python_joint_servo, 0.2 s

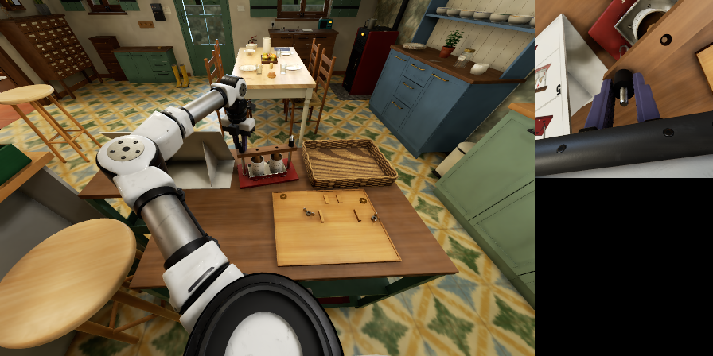R joints -47 104 91 78 77 92 -8, 832 76 176, 0 0 -100, -39 -92 0, 23. Torso joints 618. Base. Camera 250 -3 610, 68 -3 -73, -4 -100 0
arm.servo_j([-0.816, 1.807, 1.596, 1.355, 1.337, 1.598, -0.141])
arm.gripper.move(0.023)
torso.move(0.618)
base.move(0.000, 0.000, 0.000)

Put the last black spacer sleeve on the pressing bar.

arm.servo_j([-0.817, 1.806, 1.596, 1.357, 1.338, 1.595, -0.141])
arm.gripper.move(0.035)
